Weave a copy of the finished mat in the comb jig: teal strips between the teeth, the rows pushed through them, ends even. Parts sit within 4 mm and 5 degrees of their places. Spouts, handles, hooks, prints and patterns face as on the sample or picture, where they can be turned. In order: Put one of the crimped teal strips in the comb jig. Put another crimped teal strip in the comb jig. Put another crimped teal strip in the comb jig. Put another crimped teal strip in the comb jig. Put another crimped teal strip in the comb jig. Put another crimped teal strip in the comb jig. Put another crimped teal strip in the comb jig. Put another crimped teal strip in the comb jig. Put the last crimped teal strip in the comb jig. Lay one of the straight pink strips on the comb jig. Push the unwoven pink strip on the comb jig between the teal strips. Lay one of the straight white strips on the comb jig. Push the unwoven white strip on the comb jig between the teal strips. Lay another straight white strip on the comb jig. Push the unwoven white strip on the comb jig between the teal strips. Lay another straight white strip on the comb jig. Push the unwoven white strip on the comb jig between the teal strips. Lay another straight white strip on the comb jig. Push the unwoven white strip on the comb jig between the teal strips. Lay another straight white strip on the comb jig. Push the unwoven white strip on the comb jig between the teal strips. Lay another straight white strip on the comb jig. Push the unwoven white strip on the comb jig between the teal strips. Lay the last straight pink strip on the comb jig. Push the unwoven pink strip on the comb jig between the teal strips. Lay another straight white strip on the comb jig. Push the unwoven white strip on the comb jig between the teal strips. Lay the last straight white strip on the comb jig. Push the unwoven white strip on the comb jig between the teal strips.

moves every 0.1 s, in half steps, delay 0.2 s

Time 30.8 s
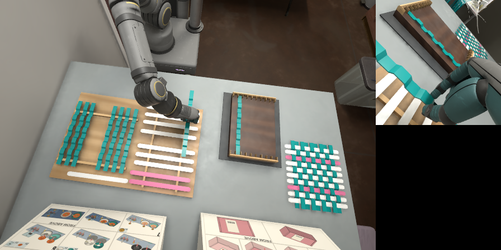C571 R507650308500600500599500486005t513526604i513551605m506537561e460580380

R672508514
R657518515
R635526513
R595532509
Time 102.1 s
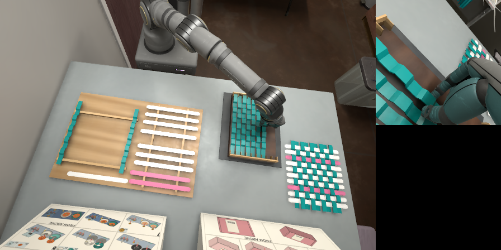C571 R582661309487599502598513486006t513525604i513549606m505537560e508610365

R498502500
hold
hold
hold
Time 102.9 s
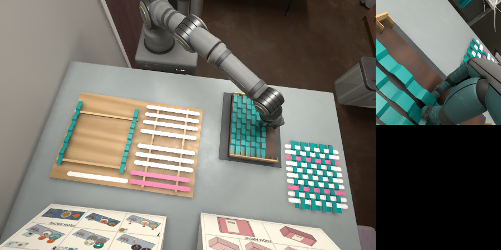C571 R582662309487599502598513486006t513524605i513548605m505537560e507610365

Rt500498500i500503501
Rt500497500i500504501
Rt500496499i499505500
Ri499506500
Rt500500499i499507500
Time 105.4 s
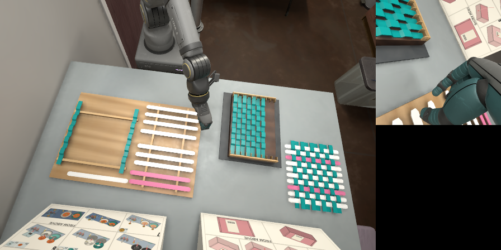C571 R516653306493600501529503404012t513522604i513557605m505536562e482571396

R326500495496584501500
R326500495496584501500
R324500495496584499500
R324500495496584499500
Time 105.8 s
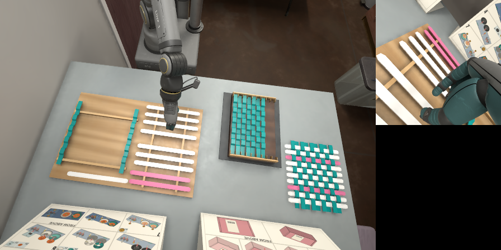C571 R489653306495600500485500401012t513522604i513557605m505537562e479570400

R324500495496584499500
R326500495496584499500
R325500497498584500500
R325500497498584500500
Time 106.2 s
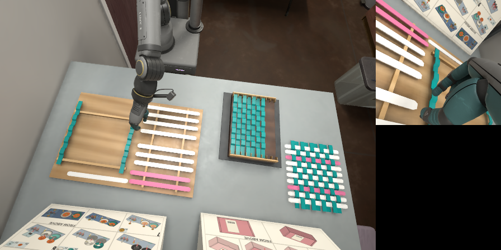C571 R462653305497600501443499418012t513522604i513557605m505537562e478570397

R325500497498584500500
R326500495498584500500
R328502496498582500500
R332508497499580498500
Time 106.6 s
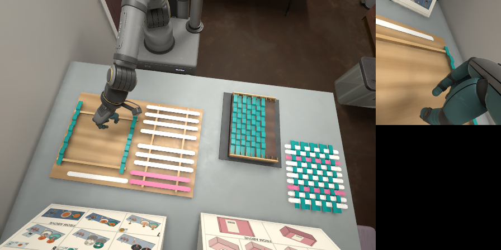C571 R439653304498600501416499446012t513522604i513557605m505537562e477574388

R348516499499572498500
R370522498498562500500
R408528497498544500500
R442528500498528500500
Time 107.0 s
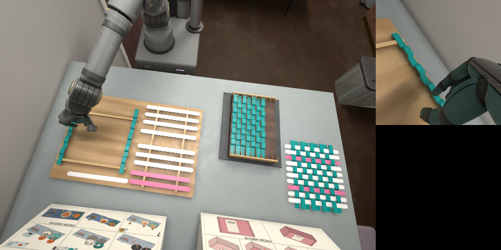C571 R412653303499600501401499488012t513522604i513557605m505537562e471584373

R471522499
R487512501500506500500
hold
hold
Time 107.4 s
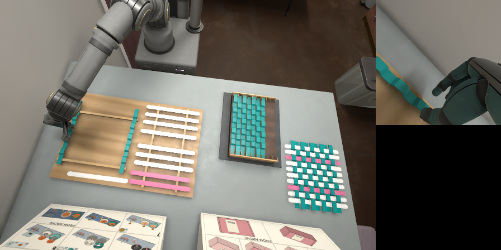C571 R397658302500600500401500512012t513522604i513557605m505537562e465592366

hold
hold
hold
R502500500
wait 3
R498508500
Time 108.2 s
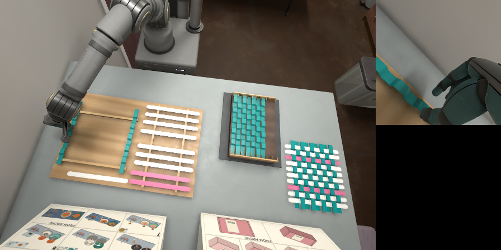C571 R397659302500600500401500513012t513522604i513557605m505537562e465592366

R496516499
R496528499
R496534501
R496532501
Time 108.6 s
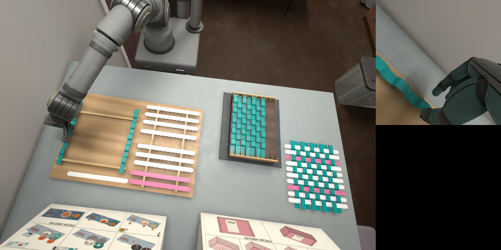C571 R397659302500600500401500513012t513522604i513557605m505537562e465593365

R498526500
hold
R500508500
hold
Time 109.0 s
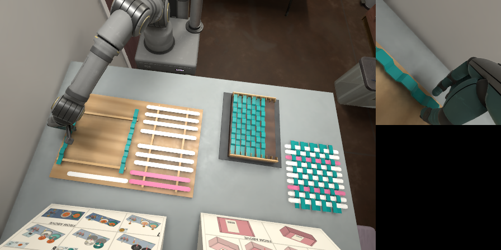C571 R397665302500600500401500513012t513522604i513557605m505537562e464594364

Rt500502500i500497500
Rt500504500i500495500
Ri500495500
Rt500504500i501494500
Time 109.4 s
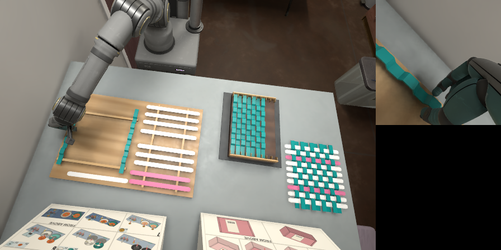C571 R397665302500600500401500513011t513523604i513556605m505537562e464595364

Rt500503500i501494500
Rt500503500i501494500
Rt500501500i500498499m500500499
hold
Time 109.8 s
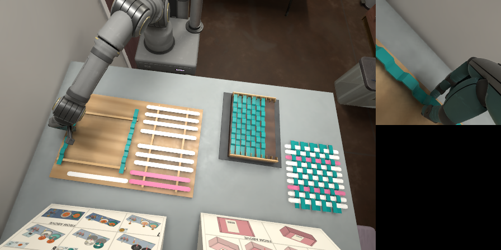C571 R397665302500600500401500513006t513526604i513551606m505537562e464595364

Rm500500498
R500494500
R500486500
R500474500
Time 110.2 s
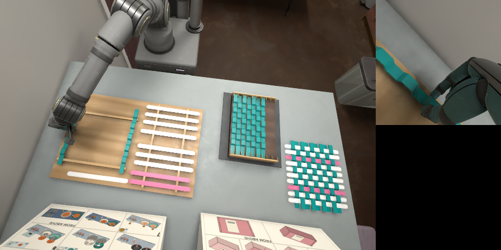C571 R397665302500600500401500513006t513525605i513550605m505537561e464595364

R500466500
R498464500
R498468500
R498478500
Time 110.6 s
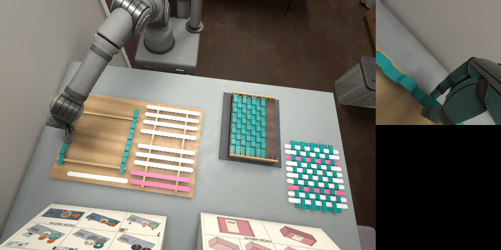C571 R397662302500600500401500513006t513525605i513551605m505537560e465594364

hold
hold
hold
hold
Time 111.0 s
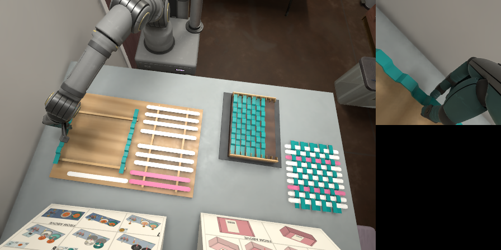C571 R397658302500600500401500513006t513525605i513551605m505537560e464593365

R504488501
R510478501500496502500
R535464501500484502500
R566458500500468500500
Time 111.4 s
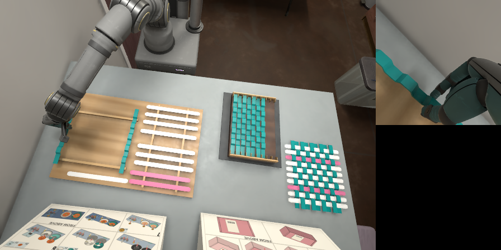C571 R397658302500600500401500513006t513525605i513551605m505537560e464593365

R605460502500450500500
R636468501500436498500
R658480503500426500500
R668490503500420498500
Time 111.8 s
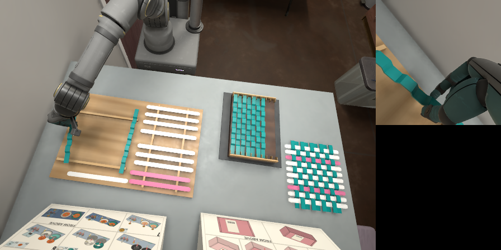C571 R407652302500600500400500496006t513525605i513551605m505537560e469586371

R671496502500418498500
R671500502500418498500
R671500502500418500500
R673500502500418500500
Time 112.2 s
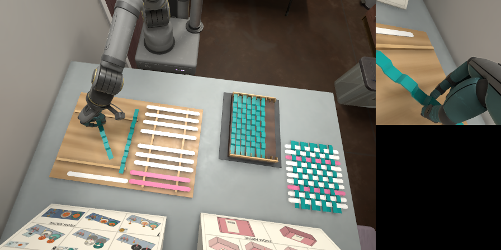C571 R429650303500600500408500461006t513525605i513551605m505537560e476575385

R673500502500418498500
R671500502502420499500
R671500502502420499500
R671500500500420498500
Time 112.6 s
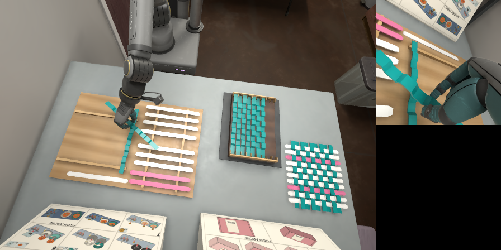C571 R459650304499600500438499422006t513525605i513551605m505537560e477571396

R671500500500418498500
R671500502500418498500
R671500502500418498500
R671498502500418498500
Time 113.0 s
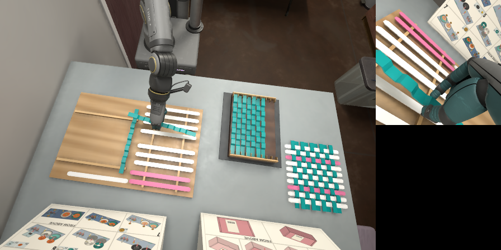C571 R483650304499600500471500404006t513525605i513551605m505537560e478570400

R671500500500418498500
R671498500500418498500
R669500499500418498500
R671500500500418498500
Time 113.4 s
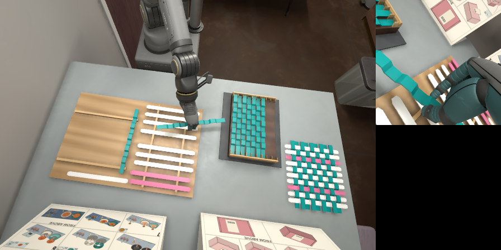C571 R509650305499600501515501401006t513525605i513551605m505537560e480571398

R671500500500418498500
R671500500501418496500
R671500500501418496500
R669500499501420496500
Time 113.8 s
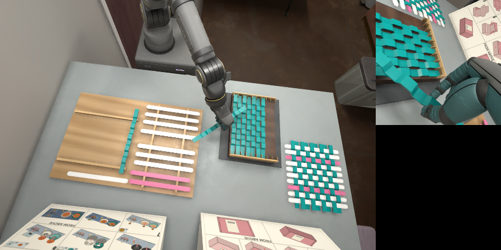C571 R539650305498600500560501420006t513525605i513551605m505537560e484575389

R669504499501420496500
R665508498501422496500
R647520498500428498500
R622532500500440498500
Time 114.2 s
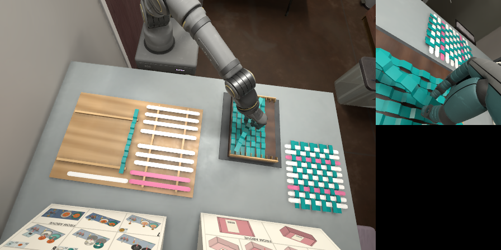C571 R566650306499600500588501453006t513525605i513551605m505537560e490585375

R581540500499460498500
R547538502499476498500
R518526501
hold
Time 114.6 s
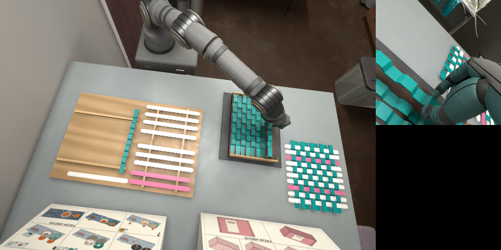C571 R585655306499600501598501482006t513525605i513551605m505537560e504606365

hold
hold
hold
R498498500
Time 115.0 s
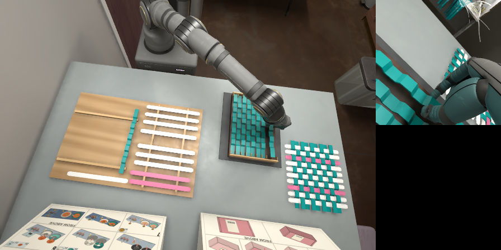C571 R587658306500600500599500485006t513525605i513551605m505537560e507611364

hold
R498500500
R497504497
R495510497
R495516497
R496518499
R498520501
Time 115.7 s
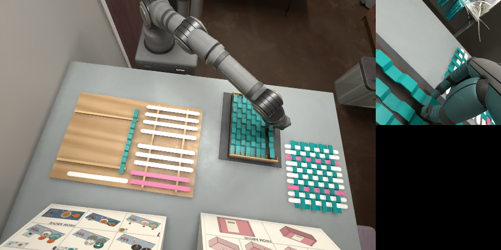C571 R587658306500600500599500485006t513525605i513551605m505537560e507611364

R500516502
hold
hold
hold
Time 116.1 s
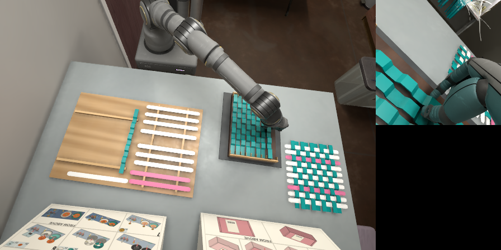C571 R586661306500600500599500485006t513525605i513551605m505537560e506612364

hold
Rt500501500i500499500
Rt501500500i500499500
Rt500499500i500501500
Rt500498500i500502500
Rt500497500i500503500
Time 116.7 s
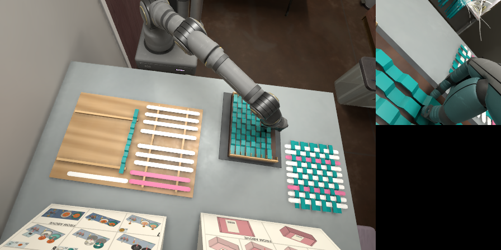C571 R586662306500600500599500485006t512525605i513551605m505537560e506612364

Rt501496500i500504500
hold
Rt501497500
hold
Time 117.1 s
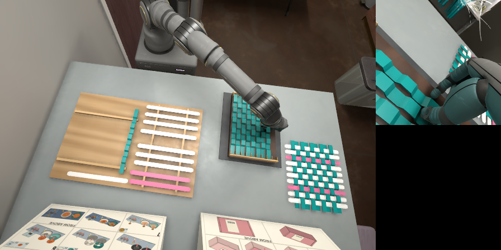C571 R586662306500600500599500485009t512523605i513552605m505537560e506612364

hold
R498492500t501498500
R498482500
R490468499i500501500
R476458498t500502500m500500501
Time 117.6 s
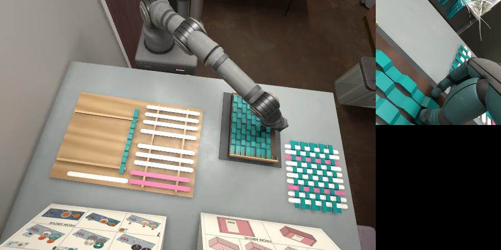C571 R586662306500600500599500485014t513520605i513555605m505537560e506612364

R445458496
R409462493m500500502
R372472491t499502500
R348482490
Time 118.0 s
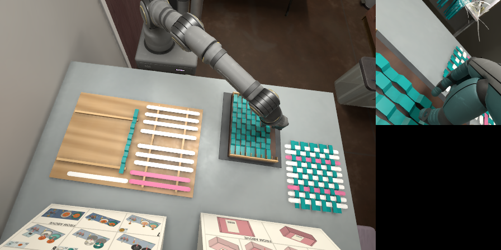C571 R582656305500600500599500485013t513521605i513556605m505537561e504608364

R333490491
R327496491
R323498490
R323500490
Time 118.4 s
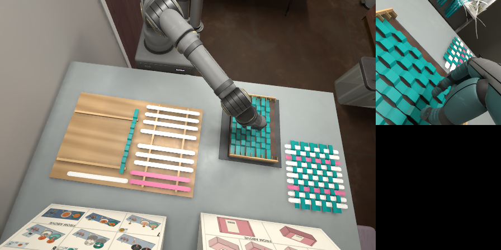C571 R560653303500600499599499485012t512522605i513556605m505537562e488595365

R323498488
R325500491
R323498488
R325500489
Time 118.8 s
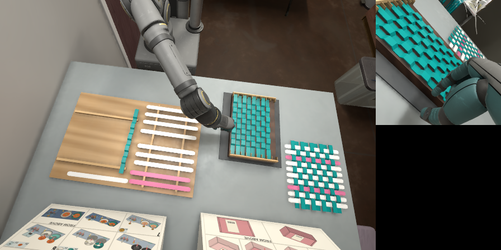C571 R533653301500600499599500485012t512522605i513556605m505537562e472588369

R323498488
R323500488
R323500488
R325500489
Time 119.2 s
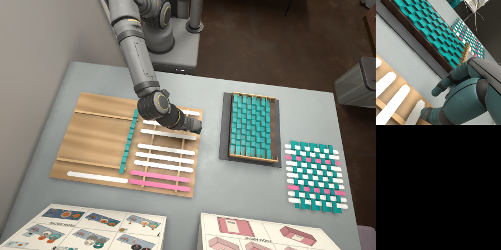C571 R506653299500600500599500485012t512522605i513556605m505537562e460586372

R325502489
R325504489502498500500
R336510489
R354518492
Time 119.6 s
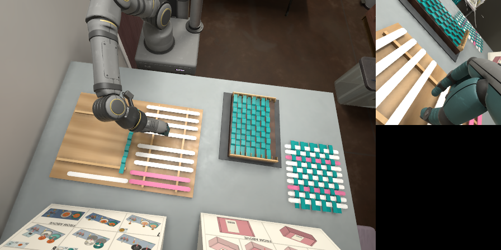C571 R482653297500600500599500485012t512522605i513556605m505537562e451588374

R386524494
R422530497
R457526497
R480518499
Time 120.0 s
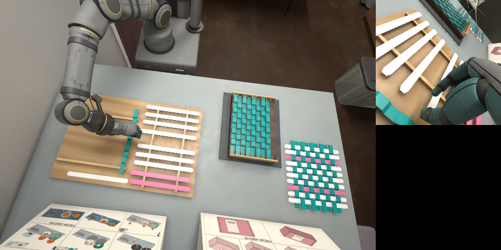C571 R457656295500600500599500486012t512522605i513556605m505537562e443595372

hold
hold
hold
hold
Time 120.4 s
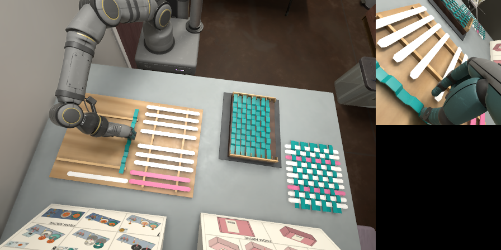C571 R453659295500600501599500486012t512522605i513556605m505537562e441598371

R500506500
R498514500498500500500
R496526499
R496532499
R498530500
R498526500
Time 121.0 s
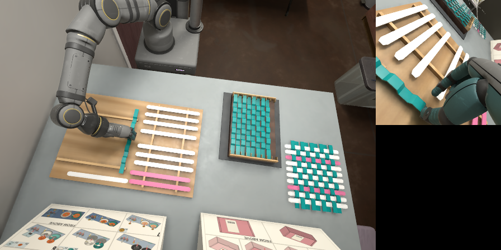C571 R453660295500600500599500486012t512522605i513556605m505537562e441599371

hold
R500508500
hold
Rt500503500i499497500
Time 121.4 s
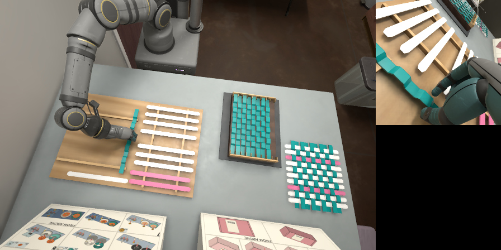C571 R452665295500600500599500486012t512522605i513556605m505537562e440600370

Rt500505500i500495500
Rt500505500i500495500
Rt500505500i500494500
Rt500505500i500494500
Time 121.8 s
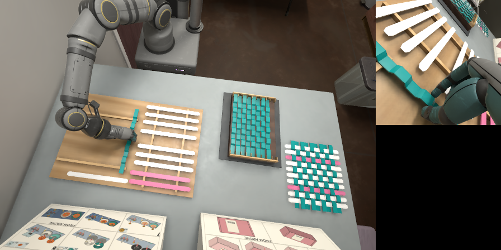C571 R453665295500600500599500486007t513525605i513553606m505537562e440600370

Rt500502499i500497499m500500499
hold
R500494500m500500498
R500486500
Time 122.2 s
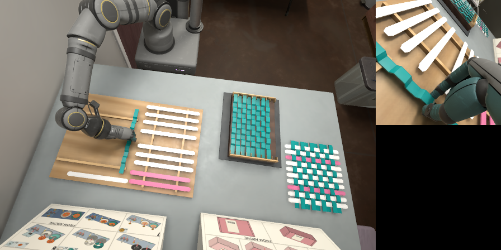C571 R453665295500600500599500486005t512526605i513551606m505537562e440600370

R500474500
R500466500
R498464500
R498468500
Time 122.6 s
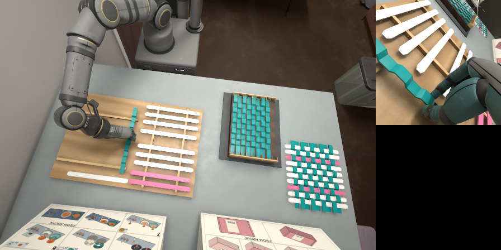C571 R453663295500600500599500486005t512526604i513551605m505537561e441600370

hold
R500488500
hold
hold
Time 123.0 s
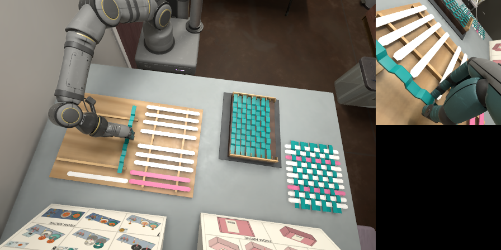C571 R452659295500600500599500486005t512526604i513551605m505537561e441598371

hold
B500501500
B500509500
B499520500
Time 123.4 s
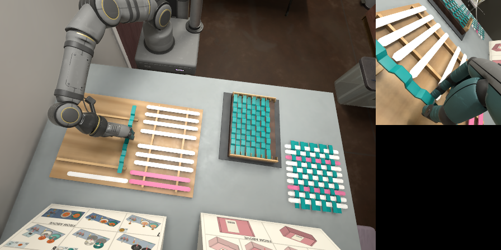C571 R452658295500600500599500486005t512526604i513551605m505537561e441598371

B498528500
B498523500
hold
hold
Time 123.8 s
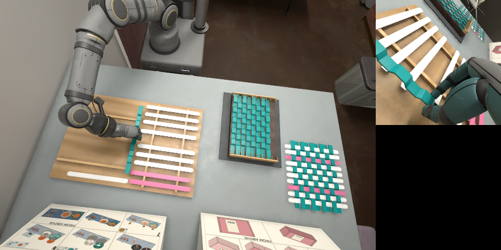C571 R461658294500600500599500486005t512526604i513551605m505537561e448598371

hold
hold
hold
hold
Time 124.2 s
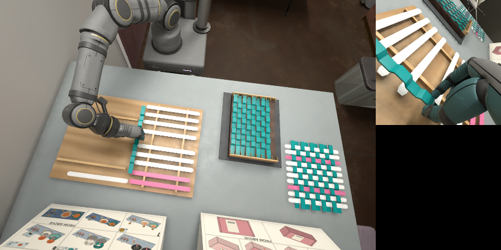C571 R461658294500600500599500486005t512526604i513551605m505537561e450598371

hold
R504488501
R512476501
R540462504
R573456506
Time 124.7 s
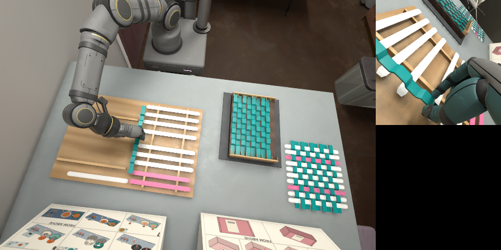C571 R462658294500600500599500486005t512526604i513551605m505537561e450598371

R613460510
R645468512
R665480515
R675490517
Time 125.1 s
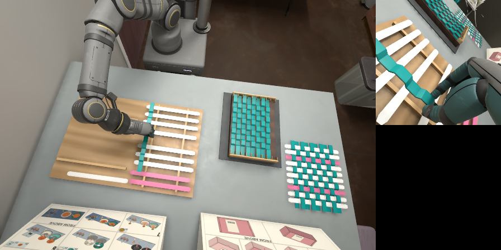C571 R473651295500600500599500486005t512526604i513551605m505537561e454593372

R677496518
R677498518
R678498516
R678498516
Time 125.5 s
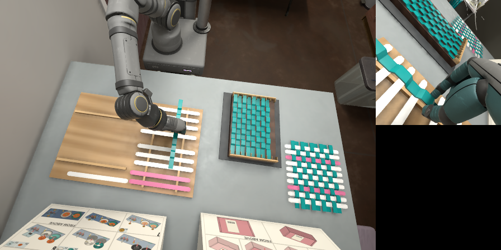C571 R500650298500600500599500486005t512526604i513551605m505537561e462587374

R678500516
R677500518
R677500518
R678498516
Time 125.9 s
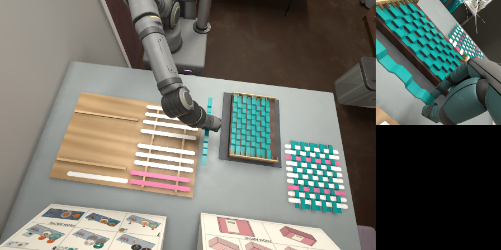C571 R528650301500600500599500486005t512526604i513551605m505537561e472585373

R678498516
R678500516500502500500
R677502518
R673508517
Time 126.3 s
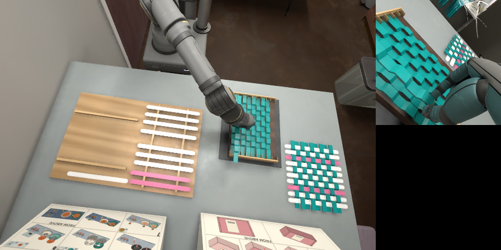C571 R555650303500600500599500486005t512526604i513551605m505537561e484588369

R657518515
R633528513
R595534509
R556534506
